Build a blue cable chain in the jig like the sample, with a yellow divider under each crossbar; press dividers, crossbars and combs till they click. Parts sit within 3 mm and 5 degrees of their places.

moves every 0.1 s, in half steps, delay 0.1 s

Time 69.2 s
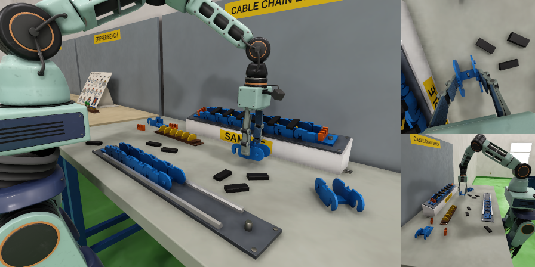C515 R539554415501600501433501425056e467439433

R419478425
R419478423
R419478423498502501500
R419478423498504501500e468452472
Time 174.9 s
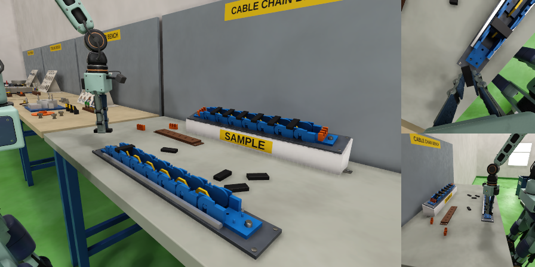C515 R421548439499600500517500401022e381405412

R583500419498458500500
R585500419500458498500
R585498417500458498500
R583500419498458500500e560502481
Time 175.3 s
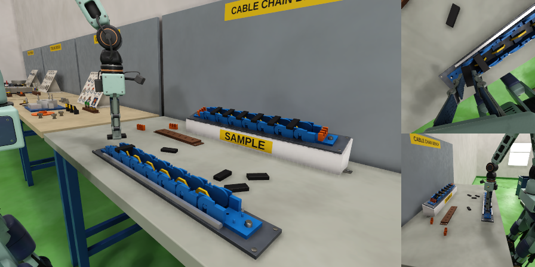C515 R436548424499600500543501410022e393403408

R574504429498464500500e554508490
R564512439499468498500
R542518459499478498500
R519520482498490500500
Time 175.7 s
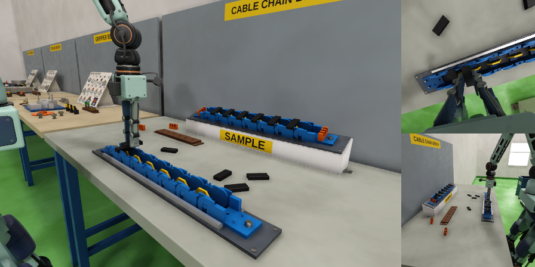C515 R452549408498600500567501425022e407404404

R505512495
hold
hold
hold
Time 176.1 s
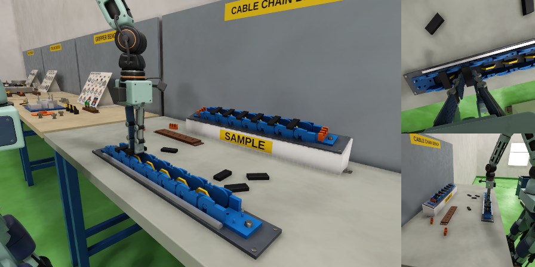C515 R455552405498600499570500429022e411406404

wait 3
R500502502
R500506502
R500510502
R500512502
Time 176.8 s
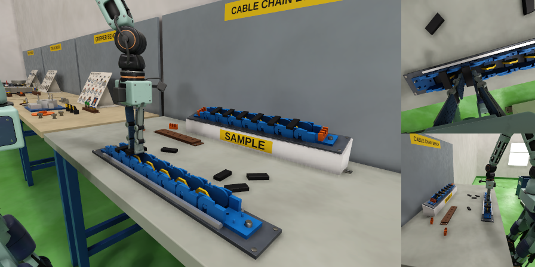C515 R455552405498600499570500428022e411406405

R497508503
R497504503
R500506500
R502512499
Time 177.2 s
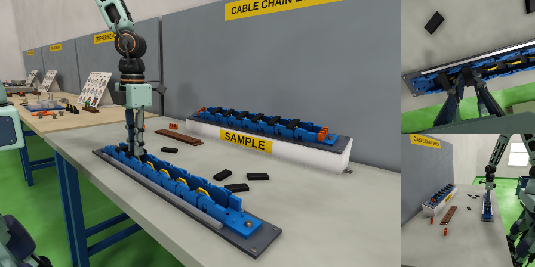C515 R454554406498600499570500428022e412407406

R502516499
R500520500
R500520500500500500500
R500518500
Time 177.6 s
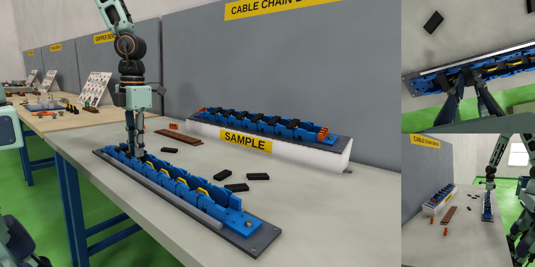C515 R454555406499600499570501429022e414408406

R500506500
R500494500
R500492500
hold
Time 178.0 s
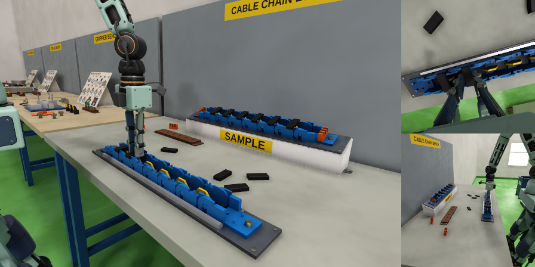C515 R455554406499600499570501429022e412407405

hold
hold
hold
R500502500
R500506500500500500512
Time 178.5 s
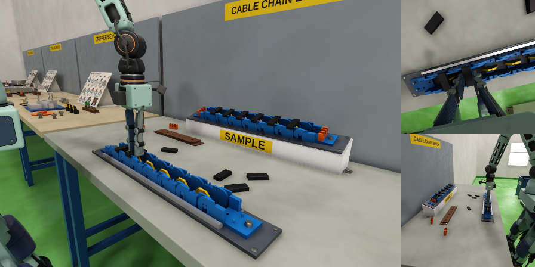C515 R454554406499600499570501428022e412407405

hold
hold
R500500500
hold
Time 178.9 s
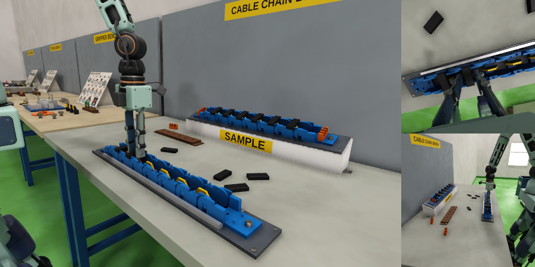C515 R454555406499600499570501429034e413407405

hold
R500486500
R501472502500502500505
R509466523500518500500
R522470546500538500500
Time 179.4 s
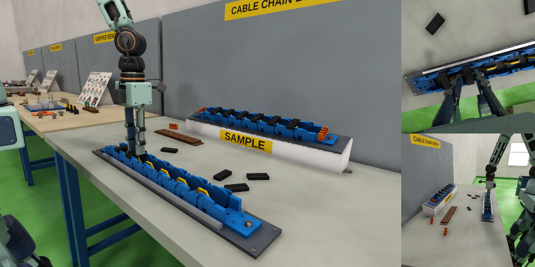C515 R455552406499600500570501428034e411406404

R530484565500550500500
R532496573500556500500e486532562
R534502576500560500500e488538567
R536504576500560498500
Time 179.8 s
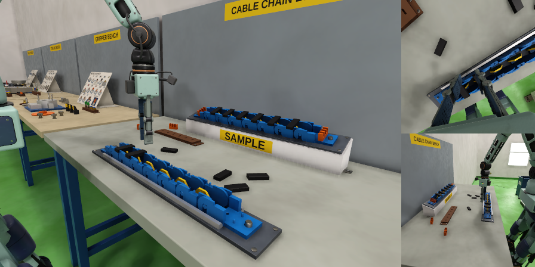C515 R461548419499600500540500408039e406409413

R536504574500560498500
R536504574500560498500
R533508571502556499500
R527516562502548499500
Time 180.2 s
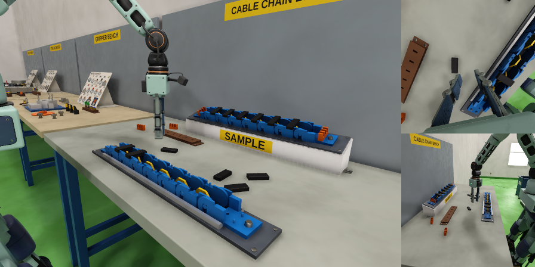C515 R469548435500600499496499400039e405419426

R518522539502532500500
R509522516502516500500
R505514505
hold
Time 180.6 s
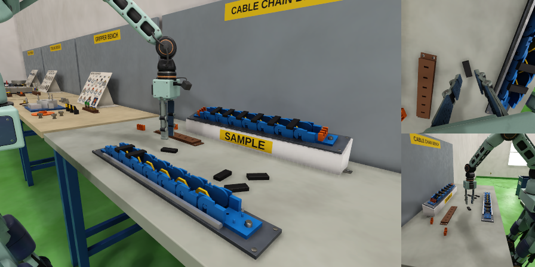C515 R473553444499600500470500405039e406426433

hold
R498500500
hold
hold
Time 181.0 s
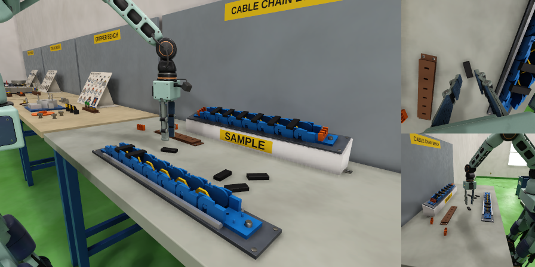C515 R473553444500600500470500405039e406427433

hold
R502512500
R502526499
R502542499
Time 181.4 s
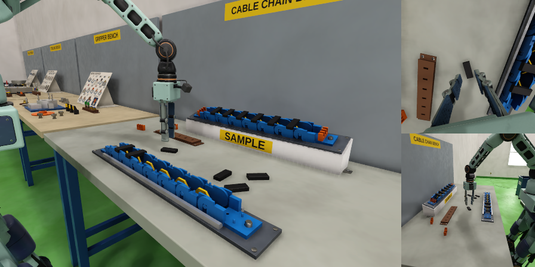C515 R473555444500600500470500405039e407427433

R503550497500502498492
R502544499e513528515
R502528500500500500500
R500514500
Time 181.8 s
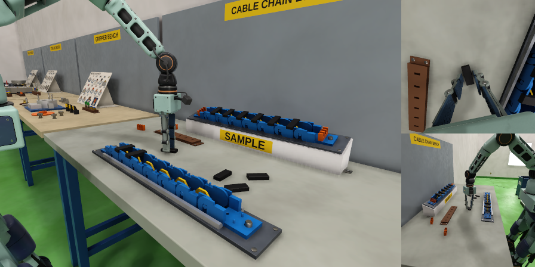C515 R474564444500600500469500405031e410432436

hold
hold
R500500500500500500469
hold
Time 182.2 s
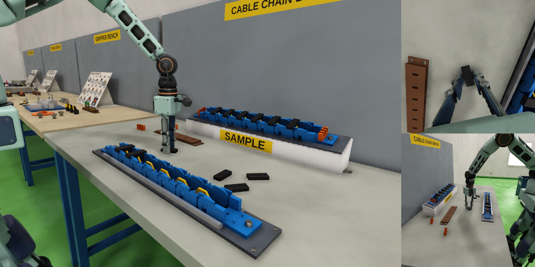C515 R474565444500600500470500405031e411434437

hold
hold
hold
hold
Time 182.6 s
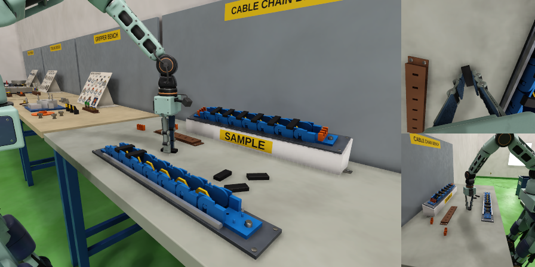C515 R474565444500600500470500405022e411434437

hold
hold
R500486500
R499466498
R498438489500494500500
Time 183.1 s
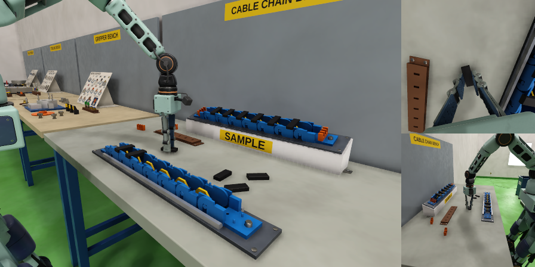C515 R474562444500600500470500405022e410431436

R497418477500486500500
R493434449500470502500
R491462426498454501500
R489484413498446501500
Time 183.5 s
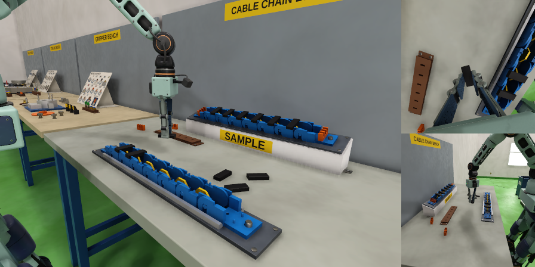C515 R472549433500600500492500400022e407419425

R488494409500444500500e516462448
R489500407500444500500e520468447
R487500407498442500500
R488500409498442501500
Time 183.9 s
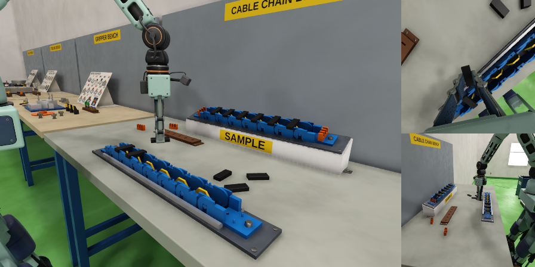C515 R470548416500600501528501404022e410413416

R488500409498442501500
R490506420500450500500
R491512434500460500500
R493518457498474500500
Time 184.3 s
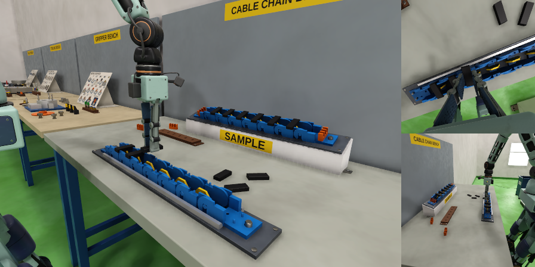C515 R467549397499600501564501423022e415407403

R498518481498488500500
R499512494
hold
hold
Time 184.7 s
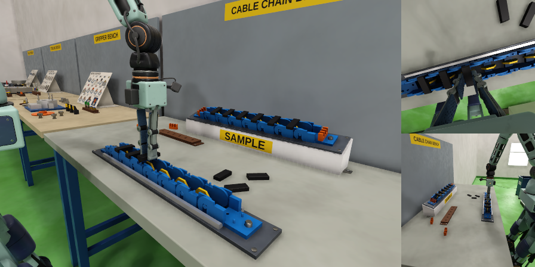C515 R466552393499600500570501429022e419408400

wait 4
R498502501
R497506503
R497510503
R500512502
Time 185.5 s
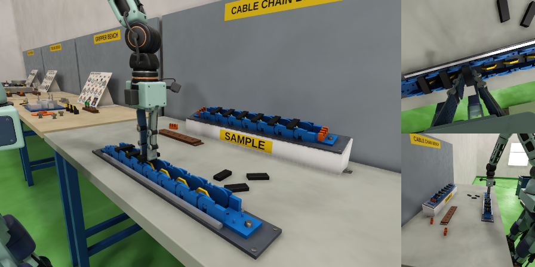C515 R466552394499600500570501429022e419408400

R502508499
R505506495
R503510497
R502516499
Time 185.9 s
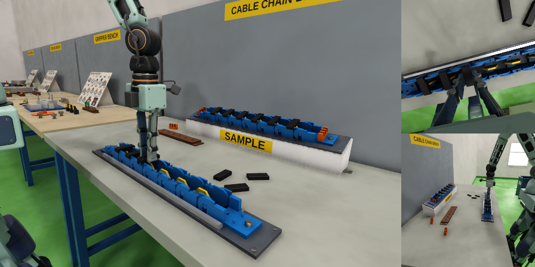C515 R466553394499600500570501429022e421409401

R500524500
R500532500
R500532500
R500520500
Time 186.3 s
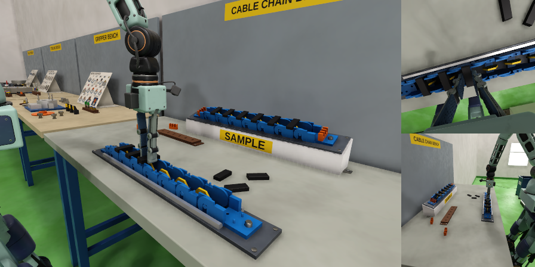C515 R466555394499600500570501429022e422409401

R502502500
hold
hold
hold
